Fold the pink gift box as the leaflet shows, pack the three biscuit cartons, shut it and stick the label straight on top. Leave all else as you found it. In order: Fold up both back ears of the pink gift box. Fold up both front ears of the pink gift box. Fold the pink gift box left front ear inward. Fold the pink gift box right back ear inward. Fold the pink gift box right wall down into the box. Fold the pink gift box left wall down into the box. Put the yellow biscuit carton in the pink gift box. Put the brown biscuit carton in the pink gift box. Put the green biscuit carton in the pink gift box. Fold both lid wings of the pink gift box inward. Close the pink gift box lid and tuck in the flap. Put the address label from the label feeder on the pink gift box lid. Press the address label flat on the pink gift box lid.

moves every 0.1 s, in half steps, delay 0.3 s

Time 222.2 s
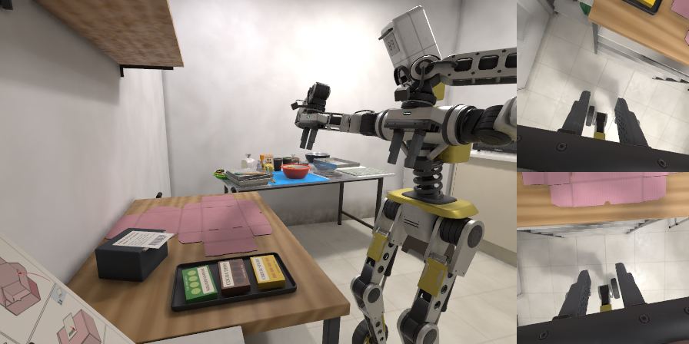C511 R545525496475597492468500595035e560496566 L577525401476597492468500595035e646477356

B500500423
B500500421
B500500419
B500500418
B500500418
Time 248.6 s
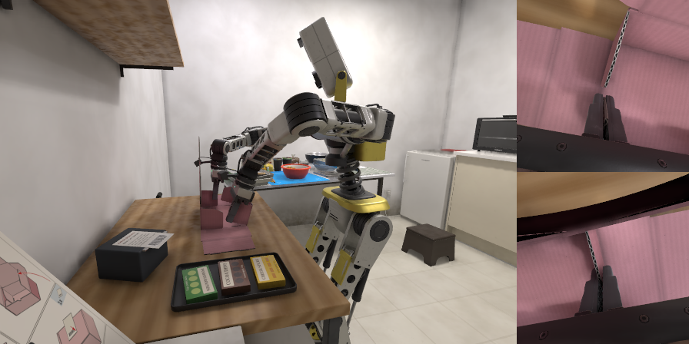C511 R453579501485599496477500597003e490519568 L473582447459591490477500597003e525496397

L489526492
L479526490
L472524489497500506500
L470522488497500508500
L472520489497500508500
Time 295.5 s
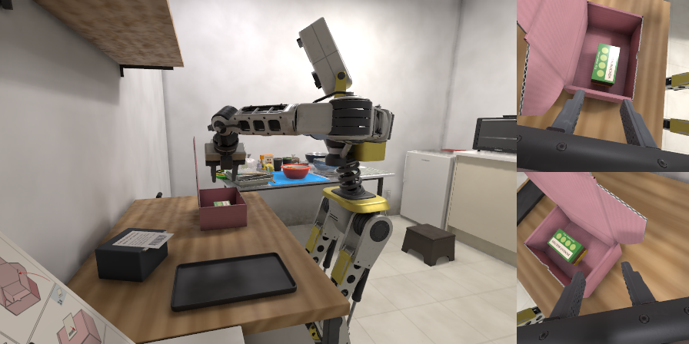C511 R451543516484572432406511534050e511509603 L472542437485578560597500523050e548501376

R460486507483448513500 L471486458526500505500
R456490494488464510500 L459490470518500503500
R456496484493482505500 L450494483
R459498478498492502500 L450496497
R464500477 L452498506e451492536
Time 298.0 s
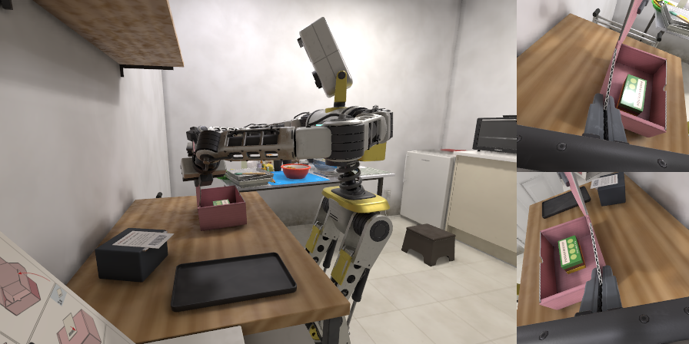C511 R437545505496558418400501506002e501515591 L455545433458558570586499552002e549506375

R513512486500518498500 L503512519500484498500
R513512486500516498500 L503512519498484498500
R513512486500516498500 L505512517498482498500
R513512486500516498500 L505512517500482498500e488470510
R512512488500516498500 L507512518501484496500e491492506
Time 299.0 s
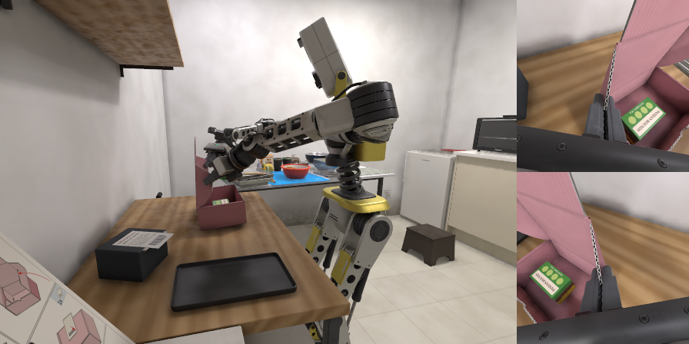C511 R443545504452555432417498556002e509508601 L459545438426555539548502588002e554497373

R513514484498538498500e480546466 L503514519502462498500
R516516481496552501500e467554447 L504516523501448504500
R520518479492562509500e457560425 L506518525502438511500
R521520484489556514500 L508520522503444517500
R520522489489542518500 L513520517500456522500
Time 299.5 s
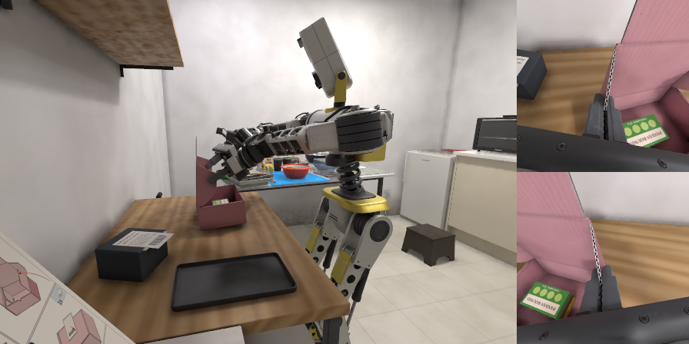C511 R447545500425551458450498586002e504519594 L461545443414551503505502600002e543507379

R521524496487524524500 L516522511497474528500
R520526502489512528500 L519526508495488530500
R519526506493502527500 L520524504493496527500
R515524507495498526500 L516522501493502525500
R513520506498494522500e516510515 L514518501492506519500
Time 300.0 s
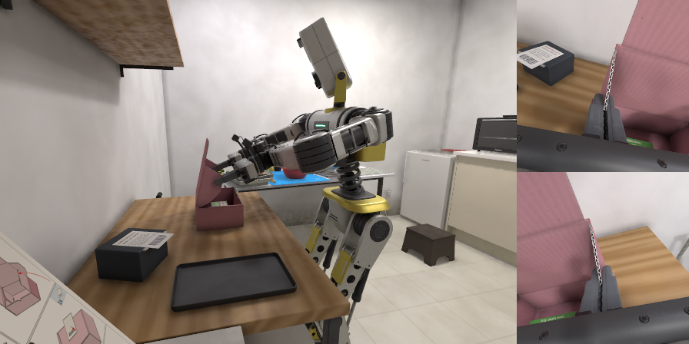C511 R452549498406530482481502598002e501534580 L465549447408530473471498596002e531521393

R511516506499494514500 L510512500494506513500
R506510503501496506500 L506506499
hold
hold
R500500500500500500500
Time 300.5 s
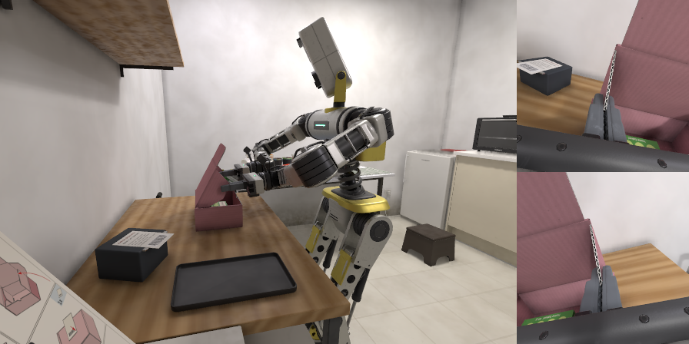C511 R456553499403508477477501597002e505538583 L469553448403508475475499597002e532526394

hold
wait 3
R500500500500500500524
hold
R500500500
hold
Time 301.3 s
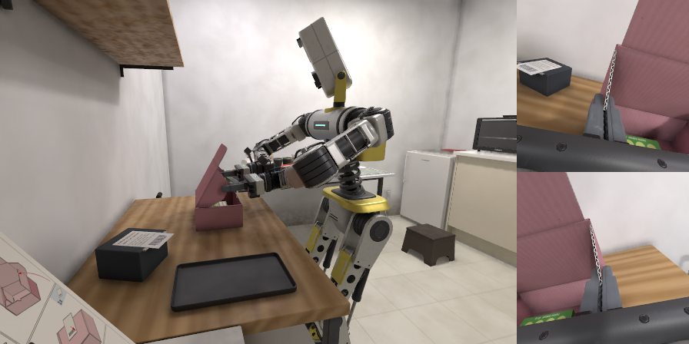C511 R456553499403508477477501597003e505537583 L469553448404508475475499597002e532526394

R508502503
R521502506
R540500513
R557496521
R546494539e519492532
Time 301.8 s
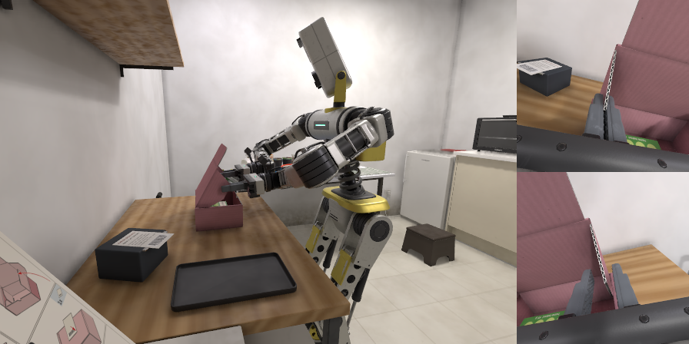C511 R457553499403508477477501597026e505538584 L469553448404509475475499597002e532526394

R511492565e525462562
R472488576502498498500
R445480569509492494500
R439472546519484487500
R449466521530474481500
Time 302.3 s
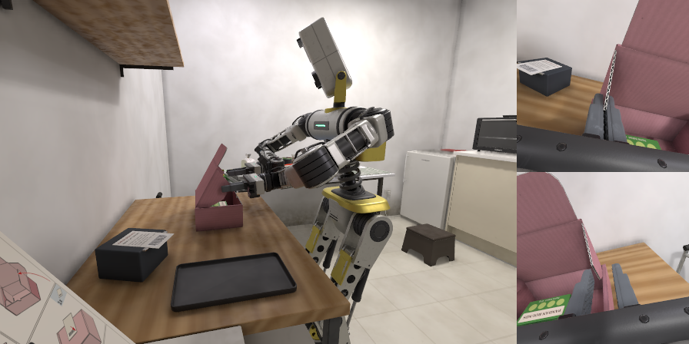C511 R465552511403509477477500597026e512532596 L469553448404509475475499597002e532526394

R460464505537466476500
R468464498539464477500
R475466491536468478500
R478468486535470478500
R481468484533468477500
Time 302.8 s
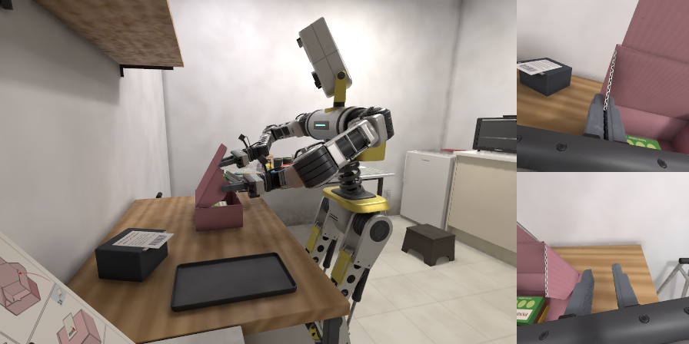C511 R451542519415534460452480585026e519511609 L469553448404509475475499597002e532526394

R481466482535468478500
R484462477537466476500
R487462471539464475500 L500502500
R488458463546458472500
R490454455550452469500
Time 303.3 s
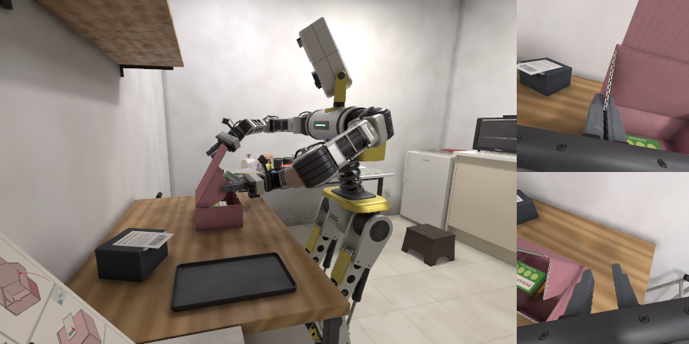C511 R445533515435560454428469562026e512500604 L469553448404509475475499597002e532526394

R497456449552452469500
R502460445550454469500
R506468442550454470500
R511476441548456472540
R517486440539466477540
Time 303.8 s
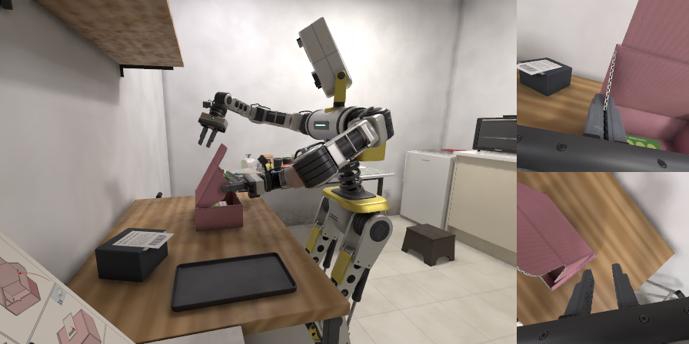C511 R443521504473591470404476513026e493486576 L469553448404508475475499597002e532526394

R519496440527478485537
R521506443514488492500
R523514443e503498450
R524522447e502502468
R523526453e500506476
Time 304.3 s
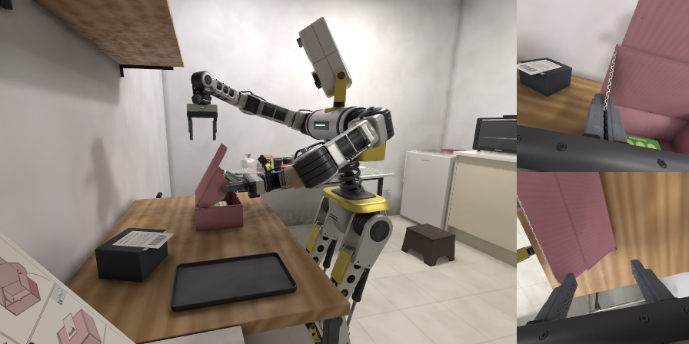C511 R447516487500600499403500477075e489480542 L469553448404508475475499597002e532526394

R516520470
R506508489
hold
hold
R502510502
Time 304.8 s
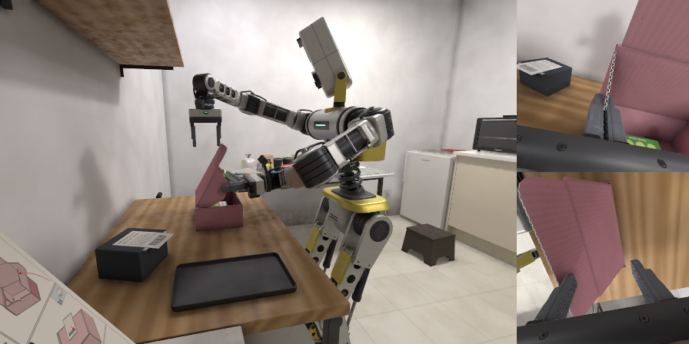C511 R453522476500600500403500476075e489480537 L469553448404508475475499597002e532526394

R505520505
R513520506
R521518506
R527524507
R527532507
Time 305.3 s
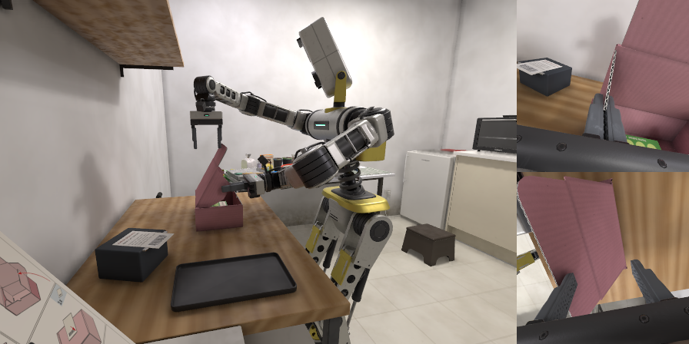C511 R454524477500600500403500476075e489482539 L469553448404508475475499597002e532526394

R523538506
R517542505502500500490
R514546503
R506546501500500500492
R502542500
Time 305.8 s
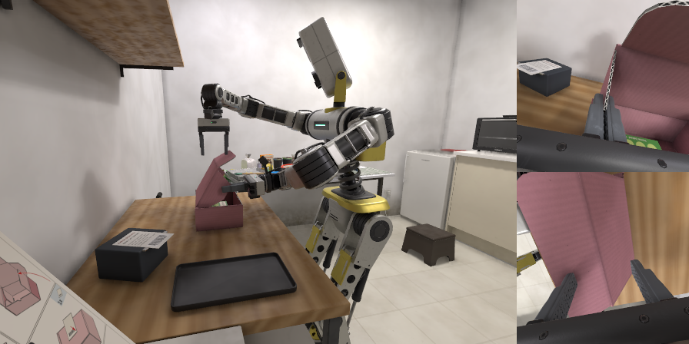C511 R460531478500600499403500476074e487485545 L469553448403507475475499597002e532526394

R494538499500500500495 L500500500500500498500
R490532498e499508496
R486528497
R487522496502500490497
R489520496505500483500
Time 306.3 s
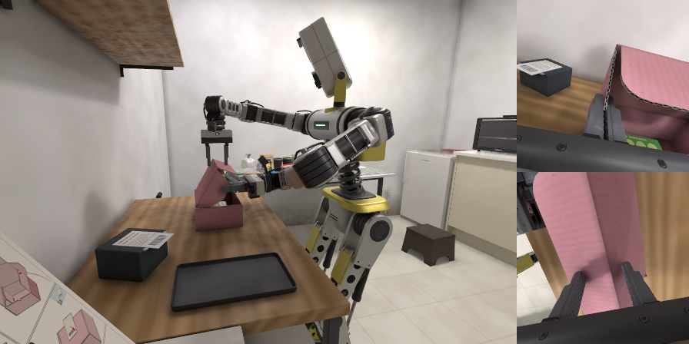C511 R461541478501600500403500476051e487489546 L469553448404508475475499597002e532526394

R491514496504500487500
hold
hold
R498508500
hold
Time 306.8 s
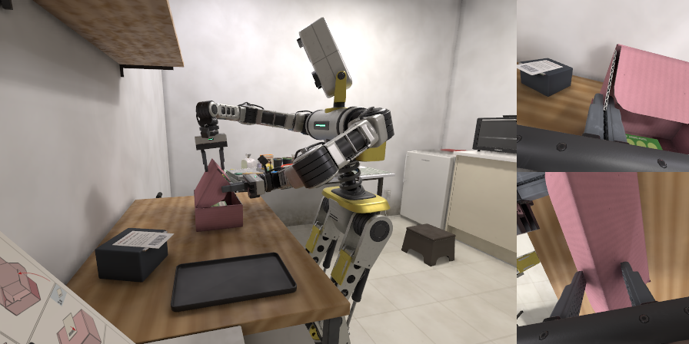C511 R458544478510599503403510476049e486492540 L469553447404508474474499597002e532526394

hold
L500500502500500498524
hold
hold
hold
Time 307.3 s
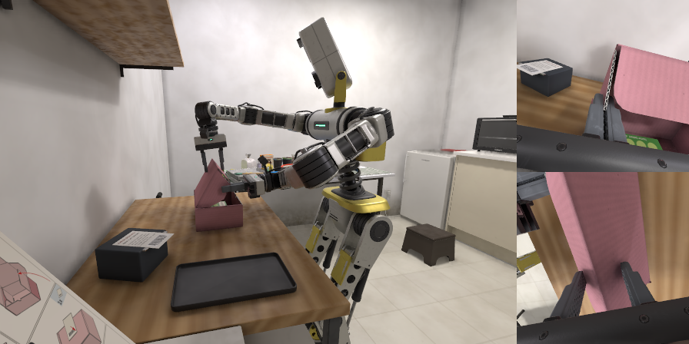C511 R458544478510599502403510476049e486492540 L469553448404508474474500597017e532526394

L506500501
L520498504
L539496507
L557496508e506512499
R500510500499500506500 L559498486500500500500e515500482
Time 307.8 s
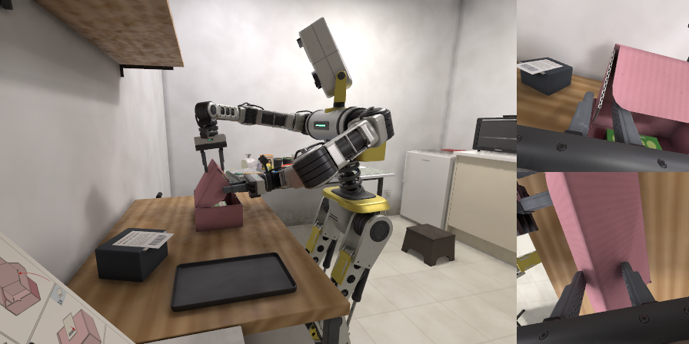C511 R458544478510599502403510476049e486492540 L472553448404509475474499597026e532526394

R504516503497500516500 L546500447e539486452
R511524504493500525500 L525502427500500502509e552476438
R519530506492502535500 L503506429500500500500e550472446
R521536506491502541500 L487506439e545472455
R521540506490500543500 L482506442498500500500e542474461
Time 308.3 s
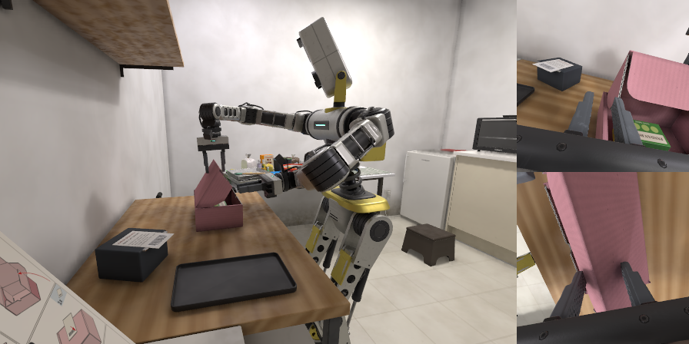C511 R460546478499600500403499476049e486491546 L484552440404509475475499597035e540525385

R519540506491500541500 L482506444486506497500e543470463
R515538505492500535500 L481504448469516490500
R511532504493500529500 L481504450457522488500e562462460
R508528501494500523500 L480506452453522487500e565472465
R508520501499500508507 L480506454453522487500e560474472
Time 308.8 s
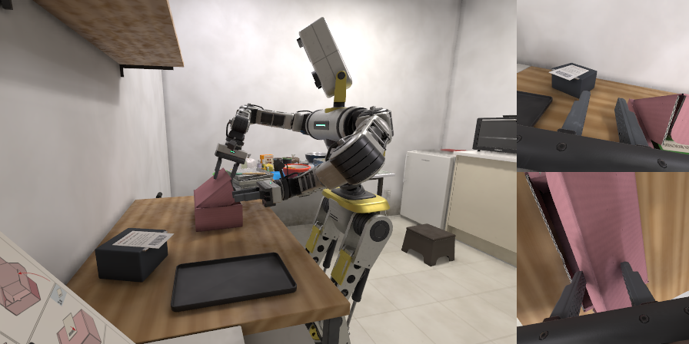C511 R466556480462592491410461478049e487491555 L479554424403509479481511597035e553516374

R513512504506500481500 L482504456455522488500e559480478
R517510505508500465509 L482504456457522488500e554484483
R519512506509500463500 L481504458459520489500e541480487
R520514504508498467506 L481504462459520489500e532484492
R520516504508498467500 L481506462461520489500e530490493
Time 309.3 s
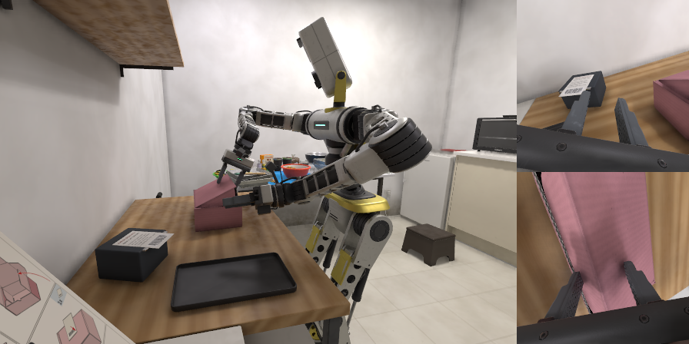C511 R469560481465593492409464478066e486493556 L474555411401515495504552585035e569510367

R516516503506500469500 L481506462463518489500
R510520502507500473500 L482504462463518489500
R506520501506500479500 L482504464465518490500
R504520501503500484500 L482506466465516490500
R502520500502500490500 L482506466467516490500
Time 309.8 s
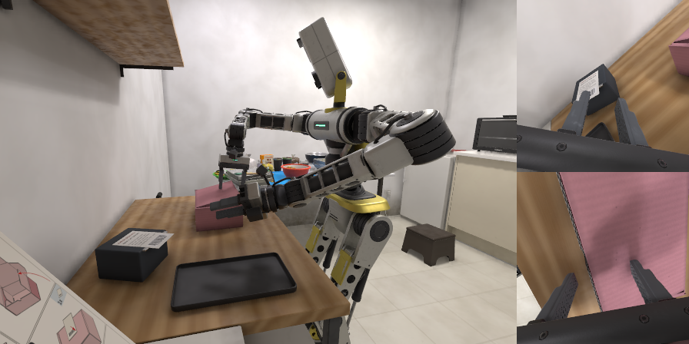C511 R473564482493600498403492476072e486497553 L469556401403525506524578558035e575506366

R500516500 L481504468469516492500
R500512500 L481504470469516492500
L480504474469514490500
R500490500 L480504474471514493500
R500466500 L480506476473514493500
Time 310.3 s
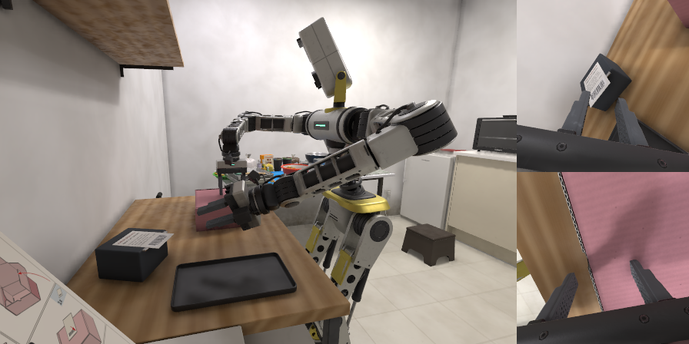C511 R474568482500600500403500476072e486500552 L464558392407536511538589526035e574502366

R489442504500500500460 L480506478475512491500
R472430517500500500460e504464513 L477504484475512493500
R452434530500500500460e505464517 L481504491481508494500
R436448537500500500466
R427462542 L498500498
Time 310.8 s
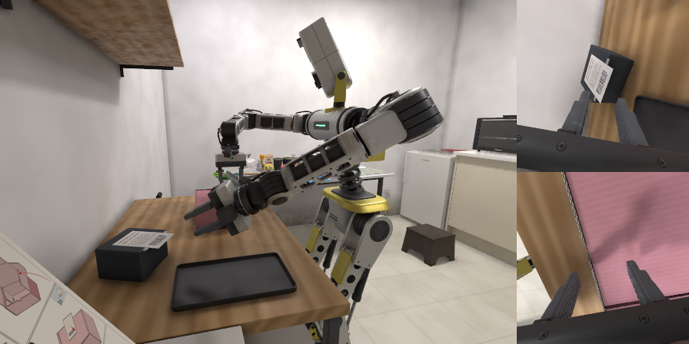C511 R471557483500600500403500476034e486495554 L458559386412546512546589497035e567496368

R425470545
R441482536
R470492517
hold
hold
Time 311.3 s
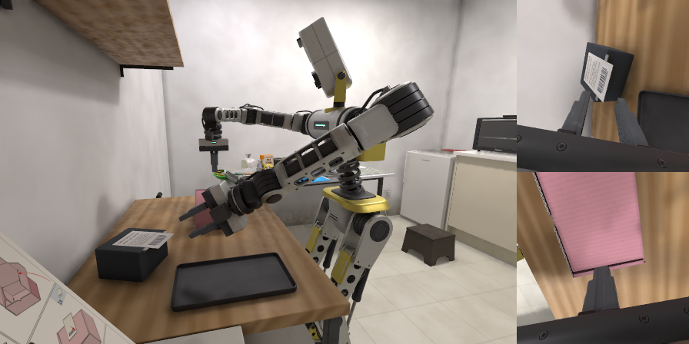C511 R453547494500600499403500476000e487492558 L457559385413547512547588494035e565495368

hold
L491514504501502508491
L481526505503502519500
R500502500 L478530500502500521500e513592498
L476524498502500523500e503584507
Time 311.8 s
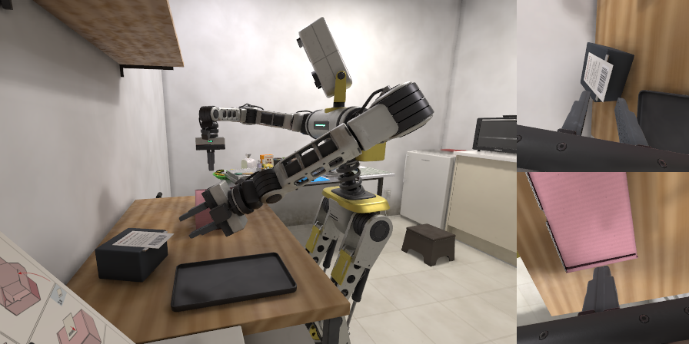C511 R452547494500600500403500476000e487491558 L456560386411545513544589494026e565498368

L471518503504500523500e496582513
L471518501503500519500e491568517
L471512501501500514500e485542516
R500500500 L473506503502500513500
L475504506
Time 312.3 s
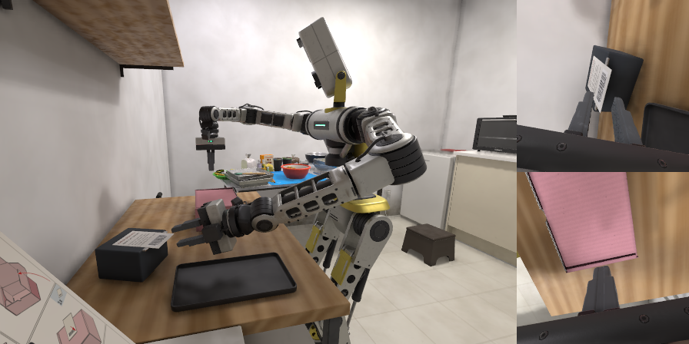C511 R452547494500600500403500476000e487492558 L449567386405527514526596496026e566521370

L479504504
L482502501
L486500501
L489500502
L496500501
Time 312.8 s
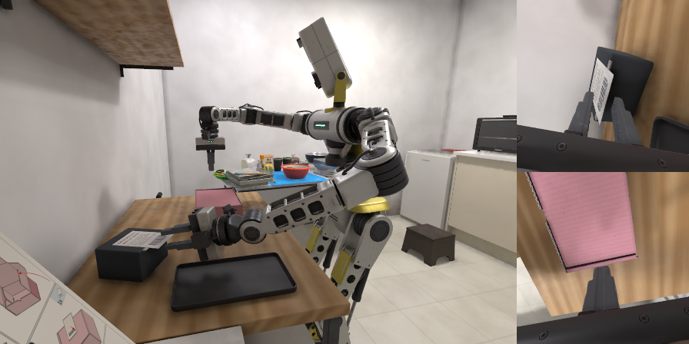C511 R452547494500600500403500476000e487492558 L442568387403521514521598497026e560524373

hold
L500500498500500502474
hold
hold
L502504500500500498500
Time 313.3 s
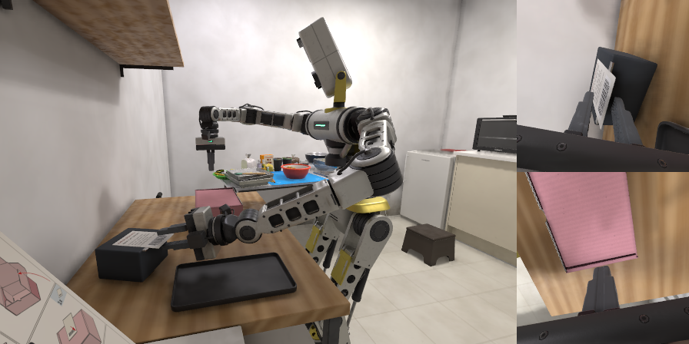C511 R452547494500600500403500476000e487492558 L441568387403521514521598497021e559524374

hold
hold
L512500500
L524492500
L531480508500498500500
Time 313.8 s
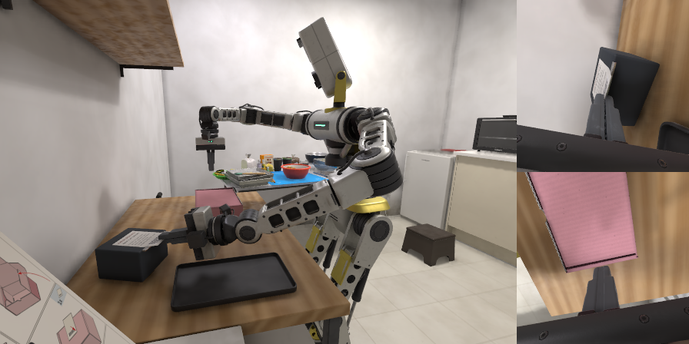C511 R452547494500600500403500476000e487492558 L441567387403520514520598497000e559524374

L527466519500496500500
L523466529500494500500
L523466529500494500500
L526468537500494500500
L531466565500492500500
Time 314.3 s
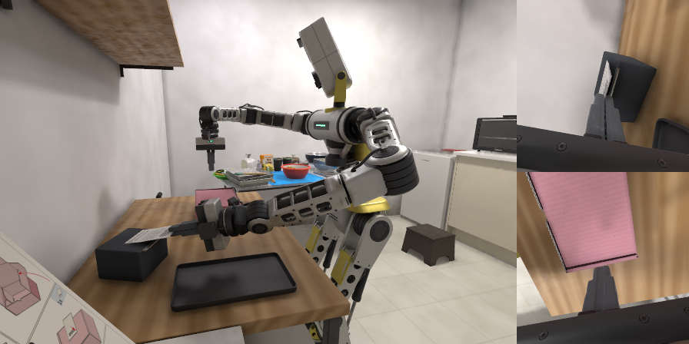C511 R452547494500600500403500476000e487492558 L448561391403520511520598498000e566521370

L536466590500488500500
L535474600500488500500e470482507
L530482601500488500500e455492514
L525484598500490500500
L523488596500490500500
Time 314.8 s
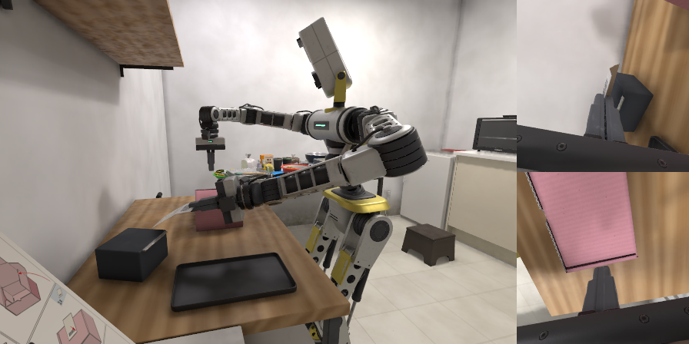C511 R452547494500600500403500476000e487492558 L457552410402520502520598500000e564513369

L520492593500490500500
L518492591500490500500e426520548
L515494586500490500500
L514496582500490500500
L512500577500490500500
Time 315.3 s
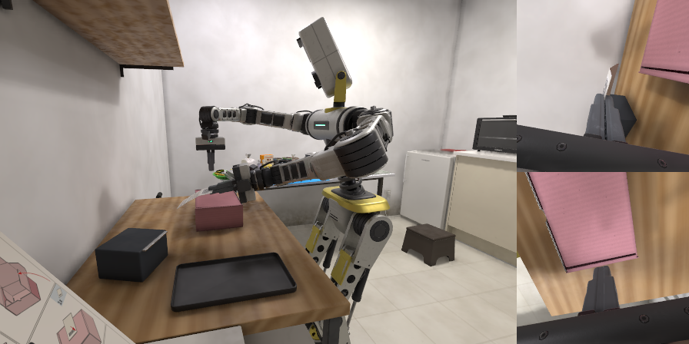C511 R452547494500600500403500476000e487492558 L463549436402521493521598502000e547516378

L509502575500492500500e441524569
L507502572500492500500
L506504568500492500500
L505506564500494500500
L501506561500494500500
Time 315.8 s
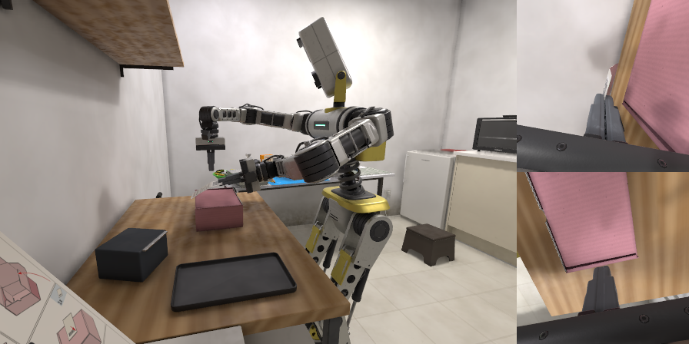C511 R452547494500600500403500476000e487492558 L466549457403521485521598503000e530523396

L500506557500494500500
L499508553500494500500
L495510548500494500500e481510558
L495510540
L498506522
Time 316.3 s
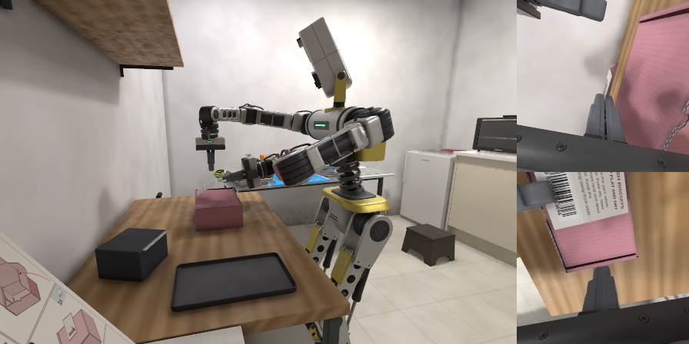C511 R452547494500600500403500476000e487492558 L466551474405521479521598504000e522530414

L501502504500500500500
hold
L500500500
R499502494 L500504500
R494506477 L500516500
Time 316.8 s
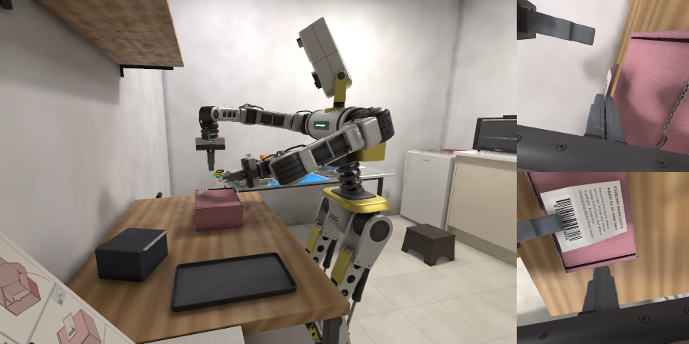C511 R452547494500600500403500476000e487492558 L466552479405521477520598505000e520531420

R491512460 L500530500
R491516452 L506534503
R492520454 L511532504
R493526458 L510530502
R495532462e499512459 L508524501
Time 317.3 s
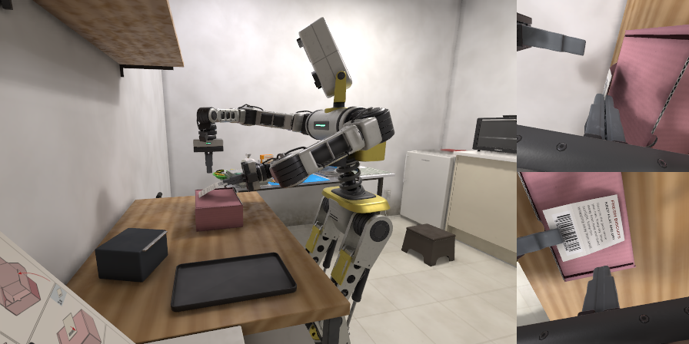C511 R451549487500600500403500476000e486493550 L466558479405521477520598505000e522534421

R496538469e500514465 L504514503
R499542473e501518472
R500544478
R501542484
R501532492
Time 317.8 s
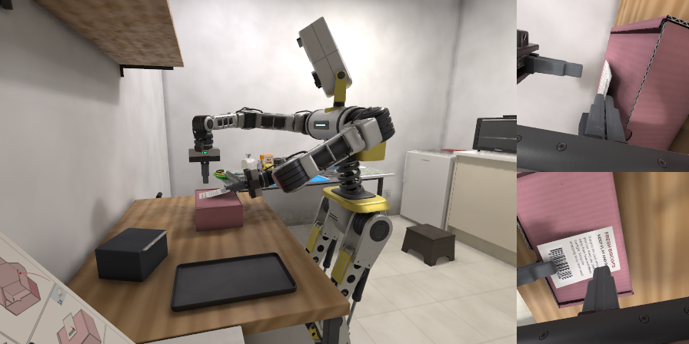C511 R450560477500600500403500476000e486498539 L468563480405521477520598505000e523537422

R500522498
R500520500
R500518500 L500500498500500500513
L500498498
L500496500
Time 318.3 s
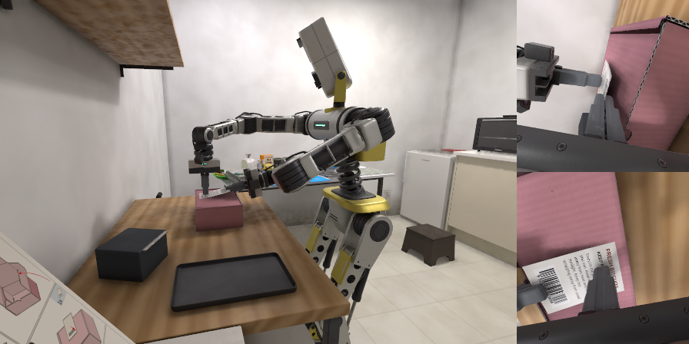C511 R450567475500600500403500476000e486502537 L468563480405521477521598505000e523537422

L500498500
L504500501
L514498503
L525494507
L531492506
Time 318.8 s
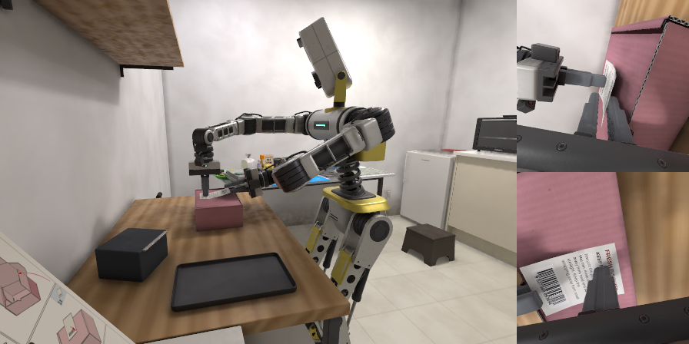C511 R450567475500600500403500476000e486503537 L468562480405521477520598505013e523536421

L532490492e499496494
L526486458501498496500e505486460
R500500500 L515486428501498494500e515478430
R502486500 L507488416503500494500e523474417
R510474502500500500528 L503490417503500492500
